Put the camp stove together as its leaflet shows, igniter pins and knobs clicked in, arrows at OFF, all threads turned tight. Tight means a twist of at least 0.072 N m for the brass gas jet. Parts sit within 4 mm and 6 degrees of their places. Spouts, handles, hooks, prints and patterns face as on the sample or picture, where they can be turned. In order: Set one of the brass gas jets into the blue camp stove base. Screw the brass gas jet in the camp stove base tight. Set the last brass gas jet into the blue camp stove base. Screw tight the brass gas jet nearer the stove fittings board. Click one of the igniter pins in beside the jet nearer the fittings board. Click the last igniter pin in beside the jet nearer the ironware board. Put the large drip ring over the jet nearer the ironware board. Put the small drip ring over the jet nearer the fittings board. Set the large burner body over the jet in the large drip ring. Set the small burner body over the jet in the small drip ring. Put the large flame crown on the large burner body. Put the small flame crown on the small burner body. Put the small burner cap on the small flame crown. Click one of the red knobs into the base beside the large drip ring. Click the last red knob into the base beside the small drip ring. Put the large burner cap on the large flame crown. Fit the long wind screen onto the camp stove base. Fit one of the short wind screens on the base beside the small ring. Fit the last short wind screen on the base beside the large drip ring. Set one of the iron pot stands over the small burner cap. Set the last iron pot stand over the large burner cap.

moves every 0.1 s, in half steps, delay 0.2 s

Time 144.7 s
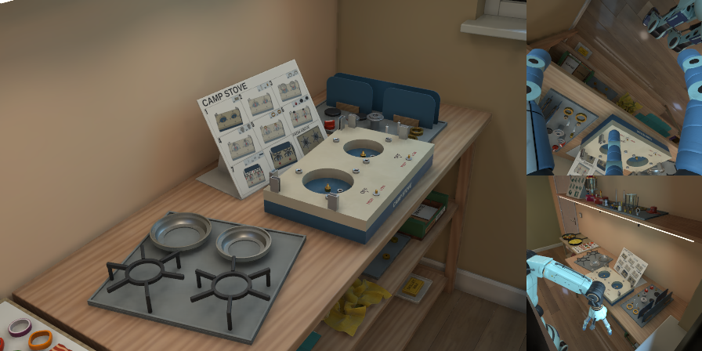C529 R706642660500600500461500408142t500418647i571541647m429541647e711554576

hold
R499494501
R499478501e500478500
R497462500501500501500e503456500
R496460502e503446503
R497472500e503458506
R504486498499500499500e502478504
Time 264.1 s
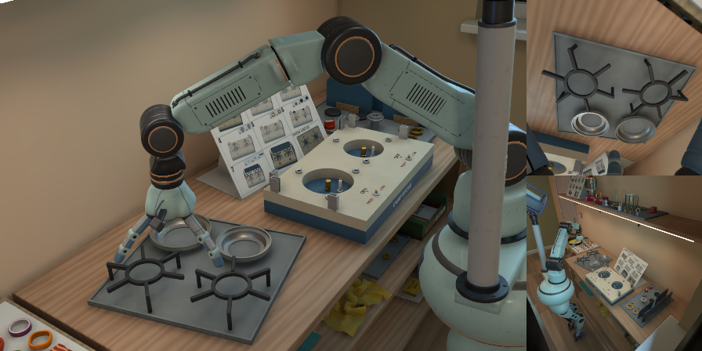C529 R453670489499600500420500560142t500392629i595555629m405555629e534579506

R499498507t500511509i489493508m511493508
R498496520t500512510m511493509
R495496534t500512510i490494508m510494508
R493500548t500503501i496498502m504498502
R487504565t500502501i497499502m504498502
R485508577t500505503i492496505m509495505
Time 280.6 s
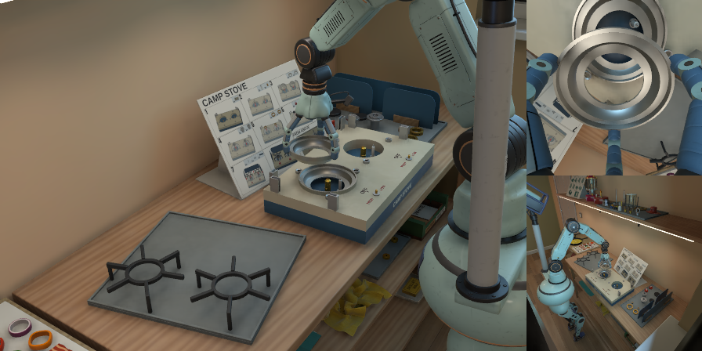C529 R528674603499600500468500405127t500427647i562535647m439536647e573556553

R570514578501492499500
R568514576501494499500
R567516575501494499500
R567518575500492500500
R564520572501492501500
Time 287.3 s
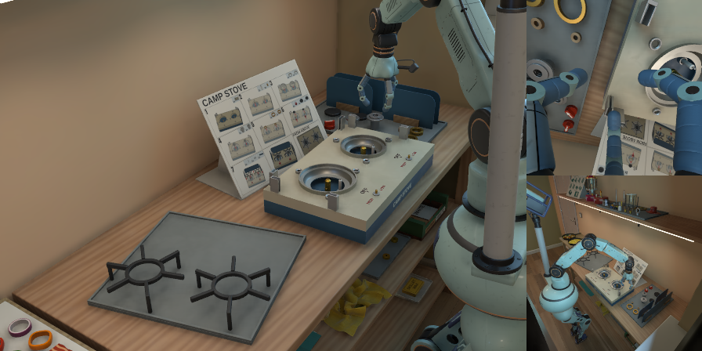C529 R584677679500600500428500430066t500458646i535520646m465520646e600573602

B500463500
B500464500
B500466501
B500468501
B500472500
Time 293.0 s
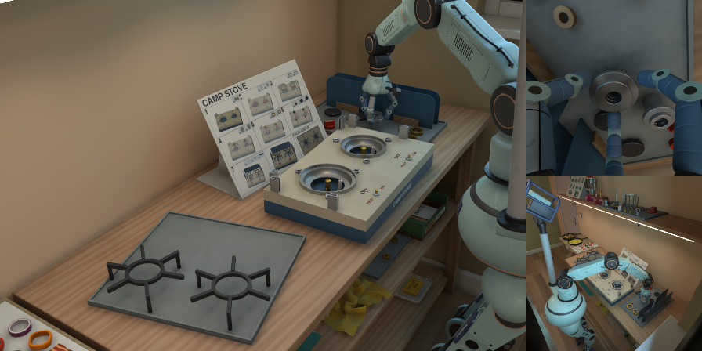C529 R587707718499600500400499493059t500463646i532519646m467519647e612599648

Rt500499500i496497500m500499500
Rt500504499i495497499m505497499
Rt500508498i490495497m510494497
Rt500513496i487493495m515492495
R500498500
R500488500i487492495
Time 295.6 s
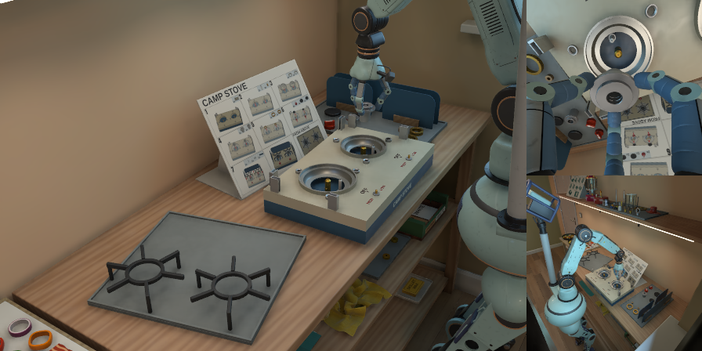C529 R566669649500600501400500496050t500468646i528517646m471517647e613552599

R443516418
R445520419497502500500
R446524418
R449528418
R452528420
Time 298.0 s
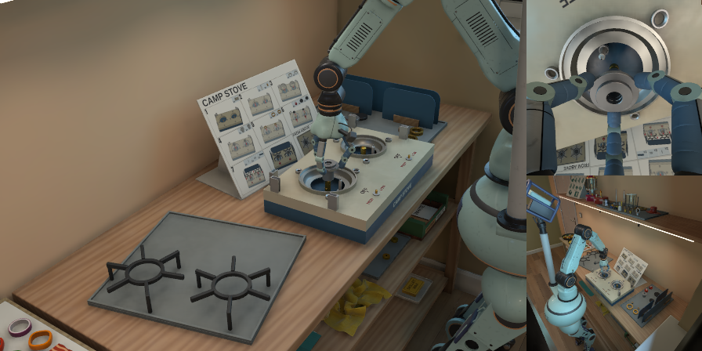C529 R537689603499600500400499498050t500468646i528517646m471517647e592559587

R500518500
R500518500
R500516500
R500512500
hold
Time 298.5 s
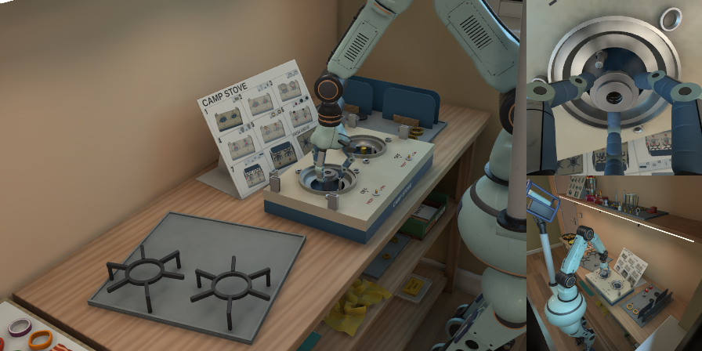C529 R537696603499600500400499498050t500468646i528517646m471517647e588563588

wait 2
R500500500t500505499i494496498m507496498
Rt500501500i499500500m501500500
Rt500498500i502501500m498501500
Rt500496500i503502500m496502500
Rt500493500i506503500m494503500
Rt500494500
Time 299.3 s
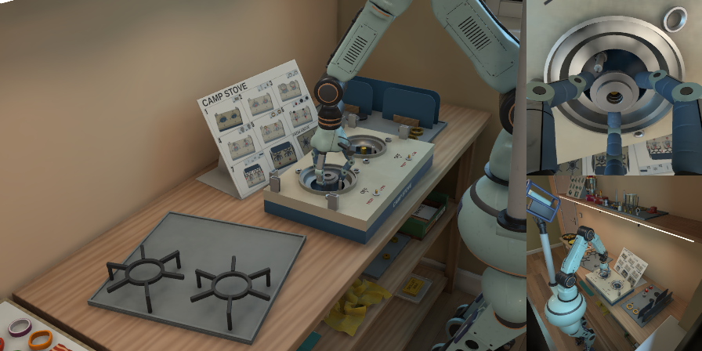C529 R537697603499600500400499498054t500466647i530518647m469518647e587564588

Rm497502500
hold
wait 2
R500494500
R500482500
R502468504t500502500i498498500m502499500
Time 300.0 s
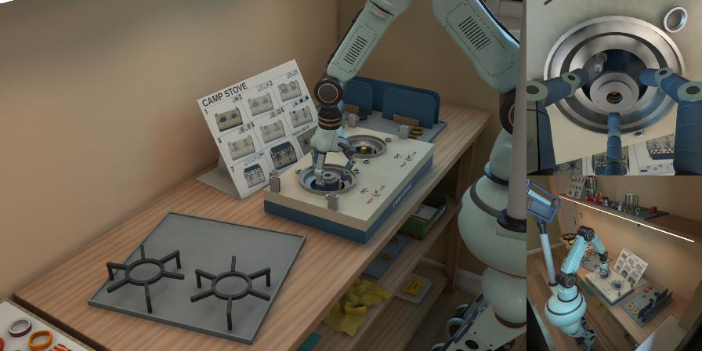C529 R537697603499600500400499498066t500459647i535520647m464521647e587564588

R503454508t500506499i493496499m507496499
R506442523t500502500i498499500m502499500
R511432538t500506499i493496498m508496498
R515430553500498500500t500500501i501500500m500500501
R518430568m499500500
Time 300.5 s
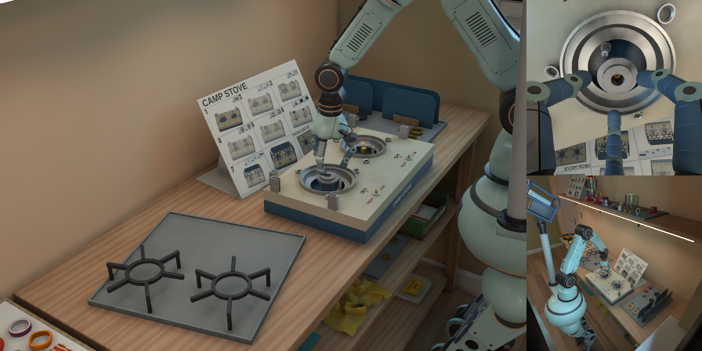C529 R538687605499600500400499498057t500463646i531518646m468519646e593559588

R521434576501496499500
R521440579t500499500
R522448582500498497500
R524454587500498500500
R525464590500496500500
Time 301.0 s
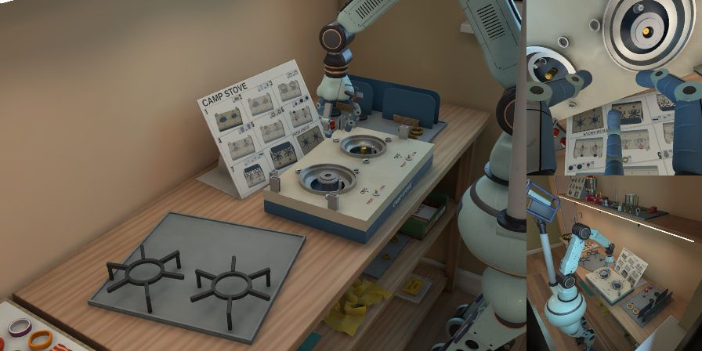C529 R542670621498600500400498495057t500463647i532518646m468518646e605553590

R526472594501496499500
R527486596501496499500
R526498597
R526510597501498499500
R527522596501496499500
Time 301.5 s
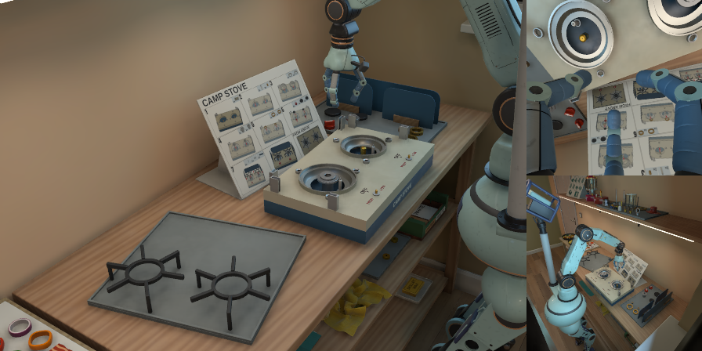C529 R549660646499600499400499493058t500463647i532518646m468518646e607554599

R525532593
R526540591503498500500
R526544589503496500500
R524548587
R523550586503498500500
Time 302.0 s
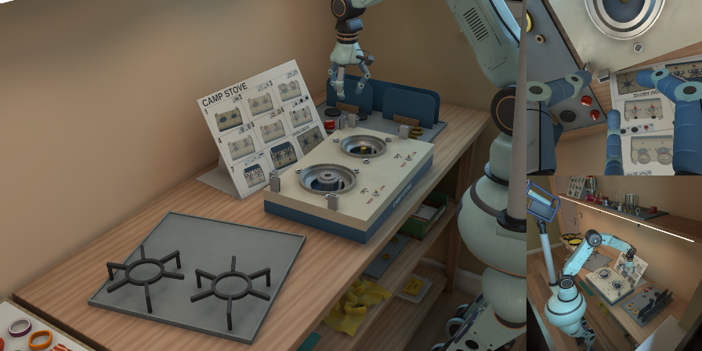C529 R557666675500600499401500489058t500463647i532518646m468518646e605564614

R523552586503496500500
R523550583
R523550583500498500500
R520550577
R520548569503498500500
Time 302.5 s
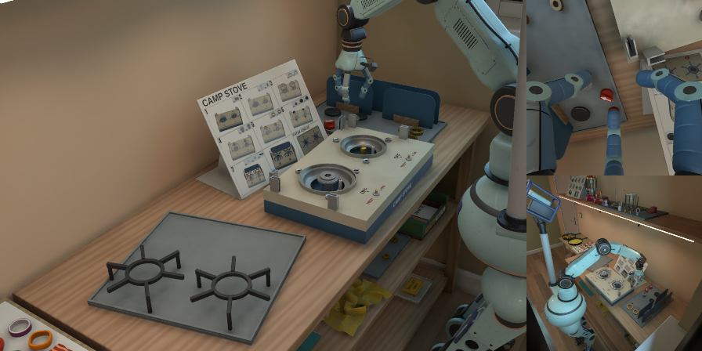C529 R563680699500600500401500486058t500463647i532518646m468518646e603579631

R517538555
R511528541
R508520527
R503514514
R502508507
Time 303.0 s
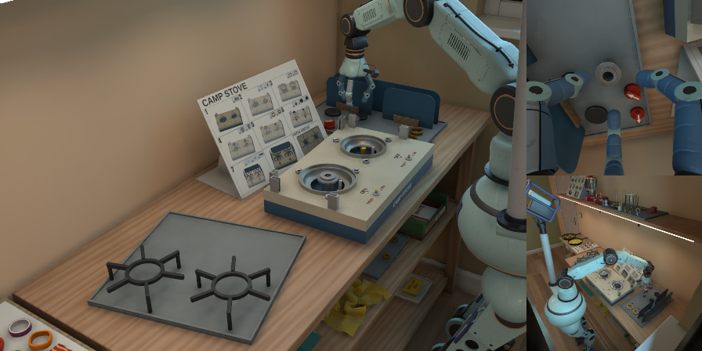C529 R568691716500600500401500485058t500463647i532518646m468518646e604597643

hold
hold
hold
R499512499
R499528499
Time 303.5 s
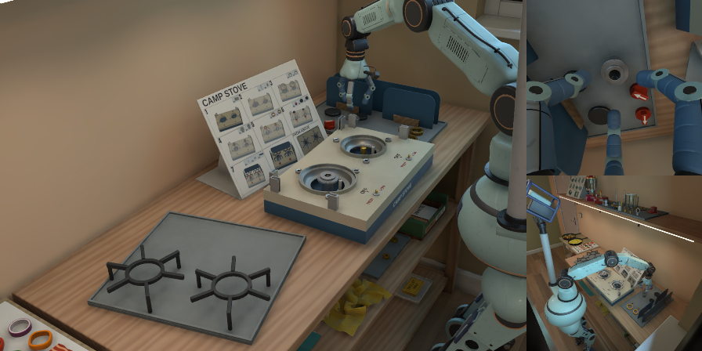C529 R569693718500600501401500485058t500463647i532518646m468518646e604600645

R499540499
R500546500
R500544500
R500534500t500506500i496498501m504498501
R500524500
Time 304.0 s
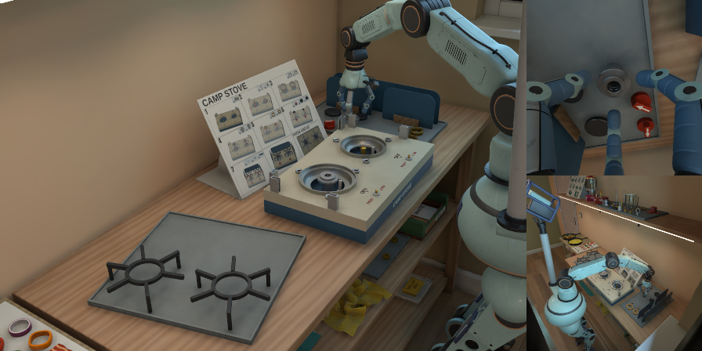C529 R568702718500600500401500485058t500463647i532518646m468518646e603603646

R500512500t500506500i496498500m504498500
R500506500t500506500i495497500m505497500
R500502500t500506500i495497500m505497500
Rt500506500i495498500m505497500
Rt500501500i498499500m501500500
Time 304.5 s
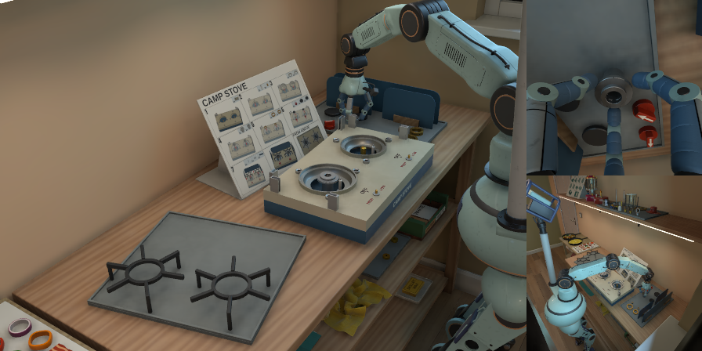C529 R568707718500600501401500485046t500470647i528516647m472516647e603607647

Rt500504498i494497497m506497497
Rt500509496i489493495m512493495
Rt500512495i485491493m515491493
Ri486492494m514491494
R500498500
R500488500
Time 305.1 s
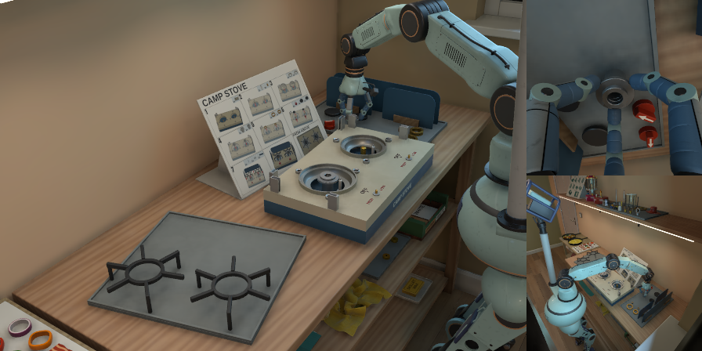C529 R568707718500600501401500485039t500474646i524514646m475515646e603607647

R500476500
R500460497499498499500
R500446492499496499500
R498432482500492500500
R499422469499486501500
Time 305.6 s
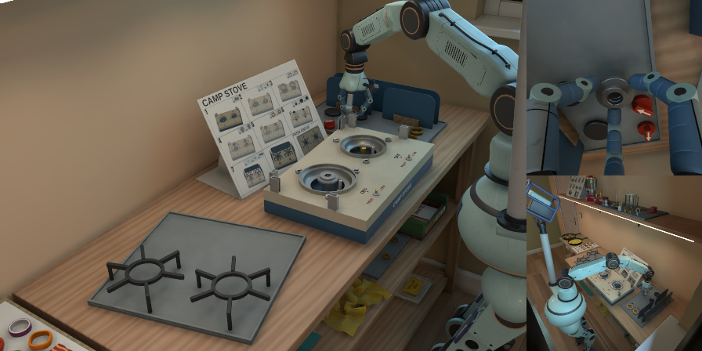C529 R568702718500600500401500484039t500474646i524514646m476514646e603604646

R499420452499480501500
R500424439500476500500
R500430428500474500500
R498438421499474499500
R497448414499474499500
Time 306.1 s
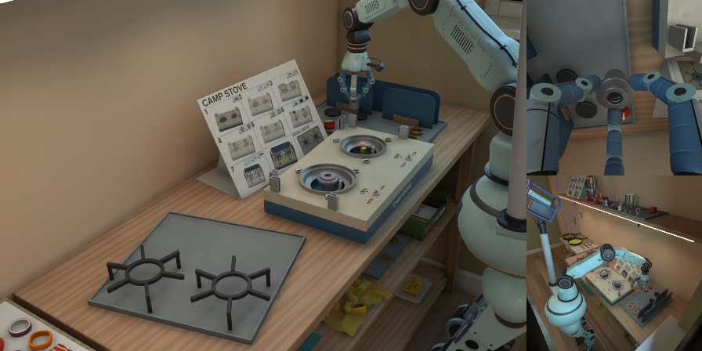C529 R568684710499600500404500472039t500474646i524514646m476514646e605584636

R497456411499474499500
R498466407499474499500
R498478404499474499500
R498494401497474500500
R498510404497474500500
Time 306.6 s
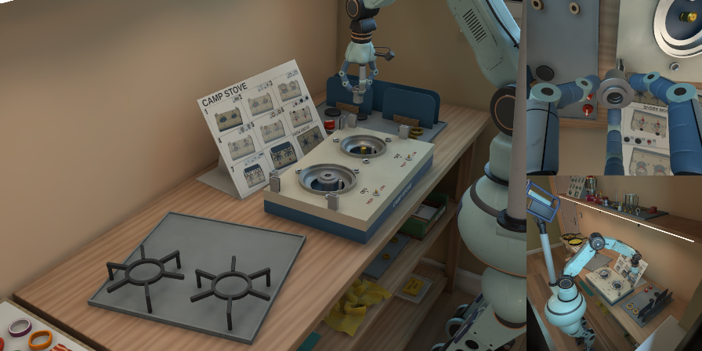C529 R568668684500600501415500447039t500474646i524514646m476514646e609564618

R497528408499474499500
R497540414500474500500
R499544429499478501500
R500544445497484500500
R499542463499490499500
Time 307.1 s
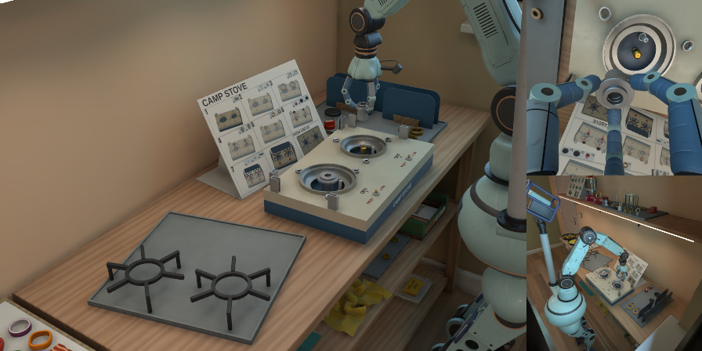C529 R567673658500600501431500428038t500474646i524514646m476514646e611556605

R500536480
R500524492
R500514497
hold
hold
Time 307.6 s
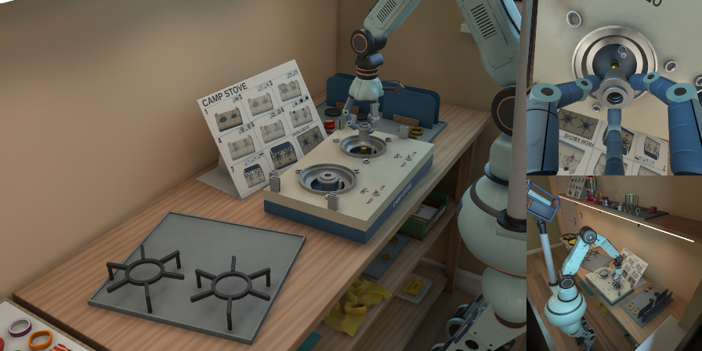C529 R567683649500600500437500422038t500474646i524514646m476514646e608557604

hold
hold
hold
R500514500m512490495
R501530501
R500538503
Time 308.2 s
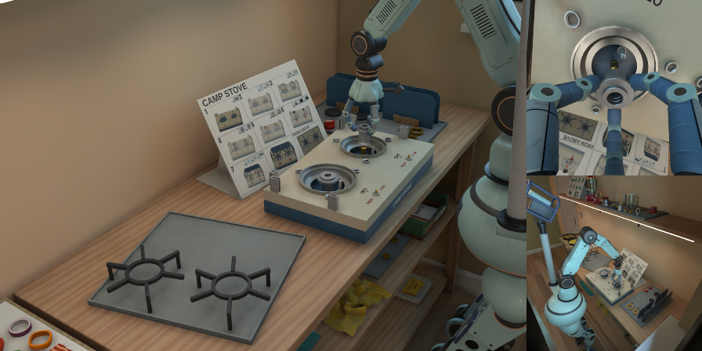C529 R567684649500600500437500422038t500474646i524514646m476514646e607557605

R500538500
R500530500
R500522500m514492495
R500520500
R501518499
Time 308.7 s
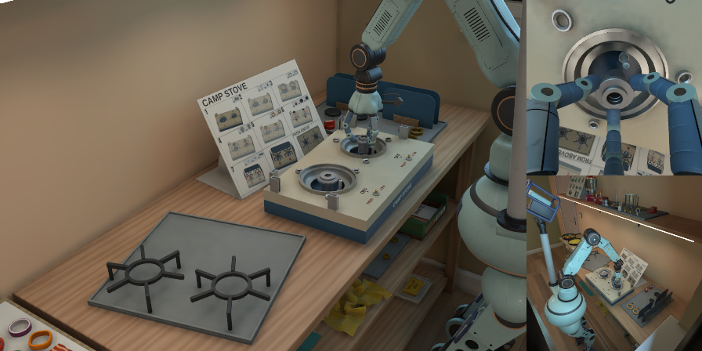C529 R567693649500600500437500422039t500474646i524514646m475514646e603561609

R500514500
R500512500
hold
hold
hold
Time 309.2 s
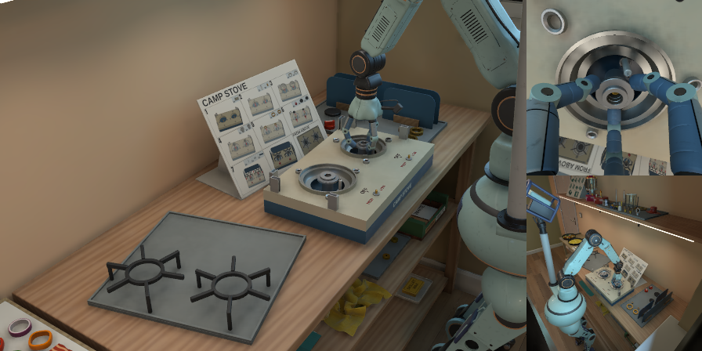C529 R568697649500600500437500422038t500474646i524514646m475514646e601564611

Rt500508497i490494496m510493496
Rt500503499i496498499m504498499
Rt500499500i501501500m499501500
Rt500497500i503502500m497502500
Rt500495500i504502500m496502500
Rt500492500i505503500m495503500
Rt500494500i503502500m497502500
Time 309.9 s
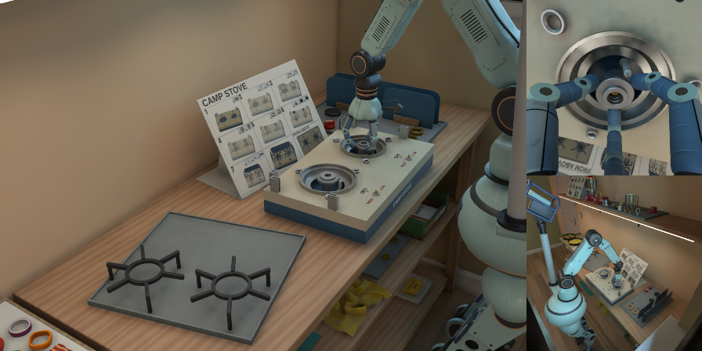C529 R568697649500600500437500422043t500472646i526515646m474515647e601564611

Rt500497500
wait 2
R500498500
R500490500
R500482500
R504472504
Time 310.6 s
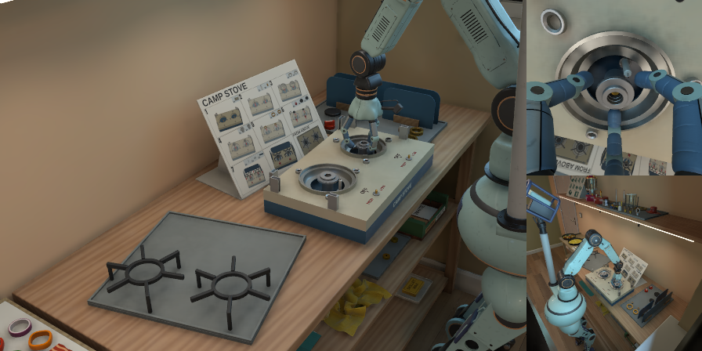C529 R568697649500600500437500422054t500465646i530517646m470518647e601564611

R509462508
R517456517
R527452526t500494500i506503500m495503500
R538452539500502500500t500493500i507504500m494503500
R545454549500510500500
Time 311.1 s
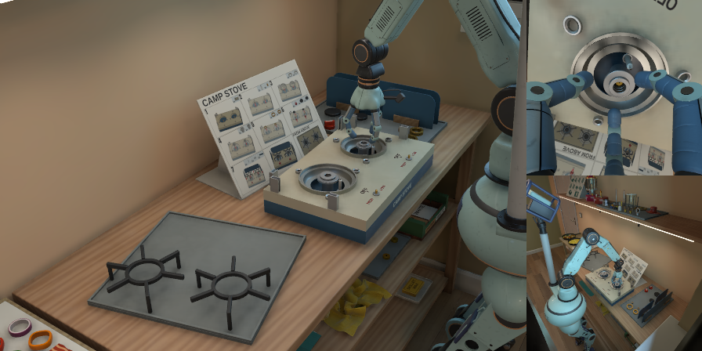C529 R570689651500600500437500422054t500465646i530517646m470518647e606559608

R551466557500532500500
R555478561501554499500
R555494564501564499500
R556508562500570500500
R555520561500572500500
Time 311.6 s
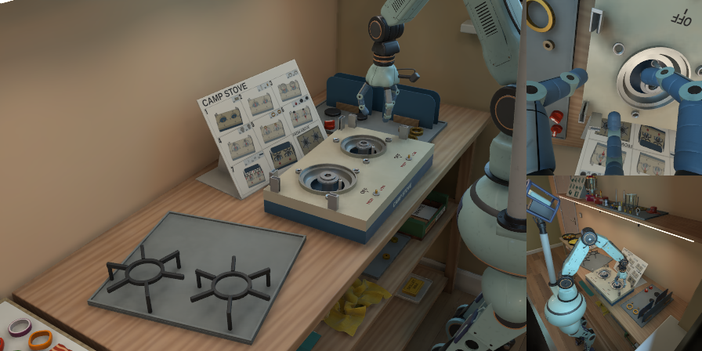C529 R582678665500600500421500439067t500458646i537521646m464521647e615556609

R555526558501568499500
R556532554501550499500
R559536551500532500500
R556542543500514500500
R549546533
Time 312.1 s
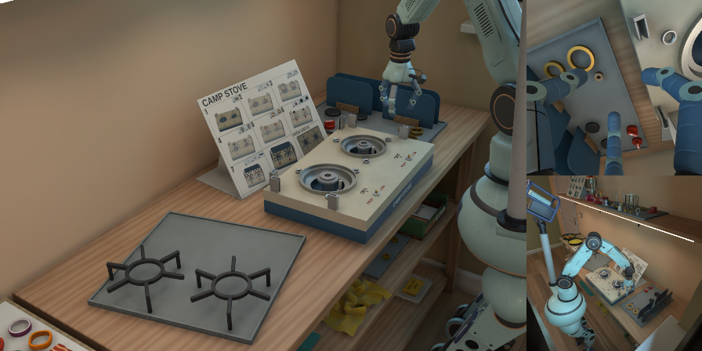C529 R598684681500600500400500496068t500458646i537521646m464521647e619562621

R534544525503500500500
R523544516
R514536508
R509528503
R501518501
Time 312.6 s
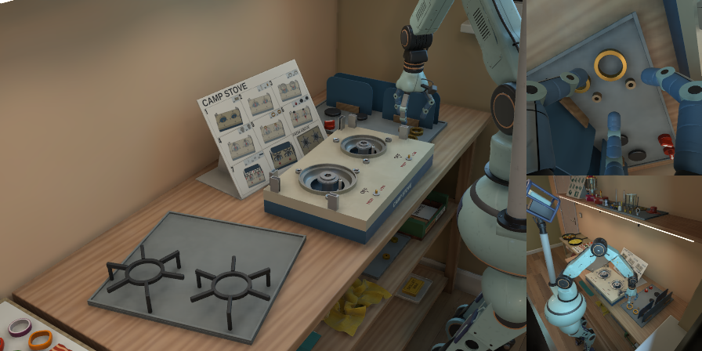C529 R609694690500600500400500502068t500458646i537521646m464521647e622569631

R500510500
hold
hold
R500500500
hold
hold
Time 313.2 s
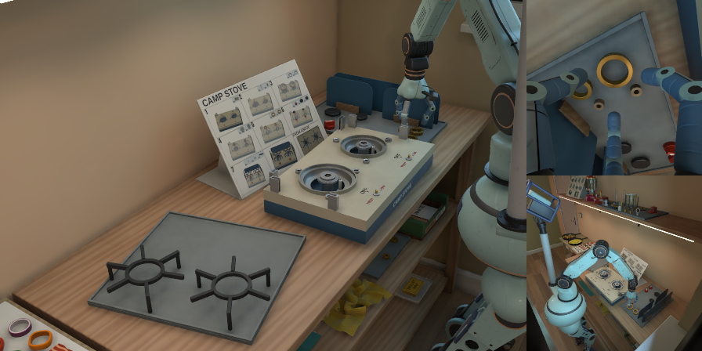C529 R610700691500600501400500502068t500458646i537521646m464521647e622572634

R499514499
R499528499499500499500
R499540499
R500546500
R500544500
R500534500t500505500i496498500m504498500
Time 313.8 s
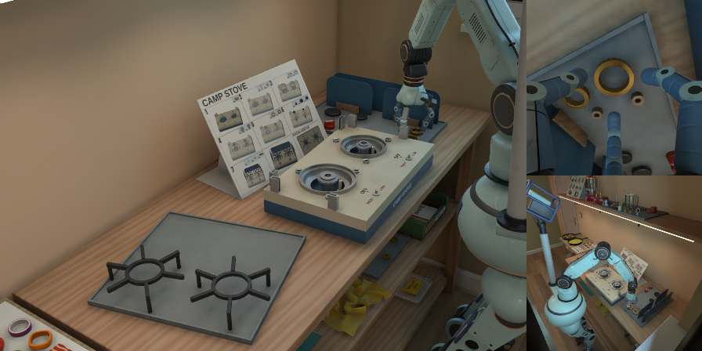C529 R610705690500600500400500502068t500458646i537521646m464521647e621575636

R500524500
R500514500t500505500i496498500m504497500
Rt500505500i496498500m504497500
Rt500505500i496498500m505497500
Rt500505500i496498500
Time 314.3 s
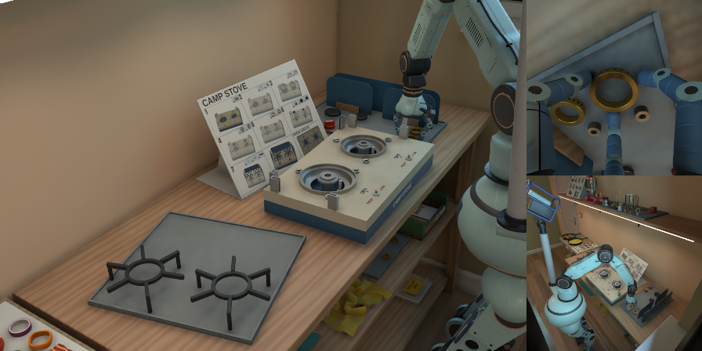C529 R610714690500600500400500502059t500463647i533519646m468519647e620581640

Rt500499500i496498500m501500500
Rt500499500i499499500
Rt500504499i496498499m505497498
Rt500509498i492495498m510494497
Rt500511497i489493496m513492496
R500498500
R500488500i489494496m512493496
R499476499
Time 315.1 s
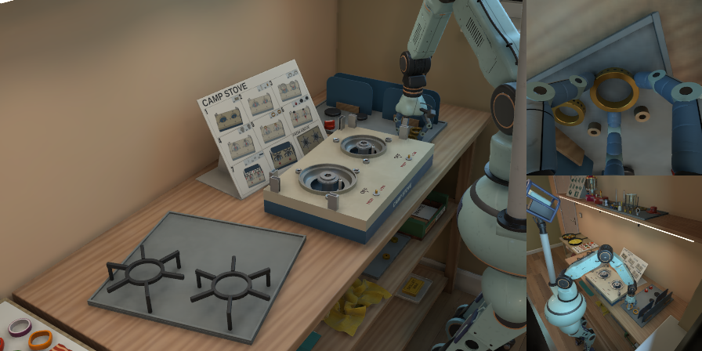C529 R610714690500600500400500502050t500467647i529517646m471517646e620581640

R496460496
R489446495
R476436485
R460432473
R444434463499502501500
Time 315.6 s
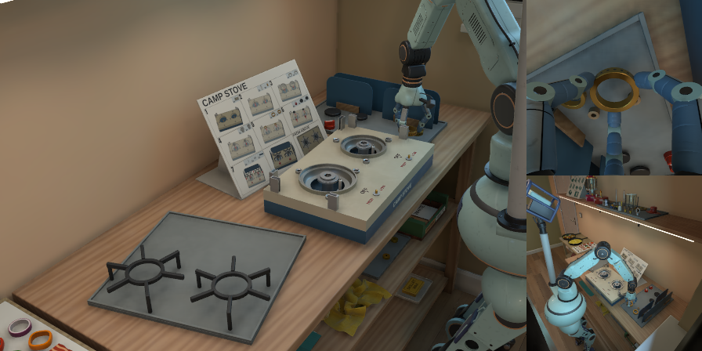C529 R609706690500600500400500502050t500467647i529517646m471517646e621575636

R435438457
R430448452500502500500
R425454448
R425462445
R425466442497502500500
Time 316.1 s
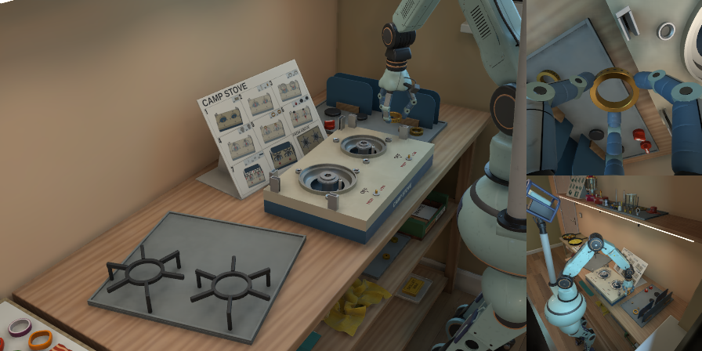C529 R592687678500600501400500504050t500467647i529517646m471517646e616564622

R425472439
R425474436
R428480434500502500500
R431486431
R433494425
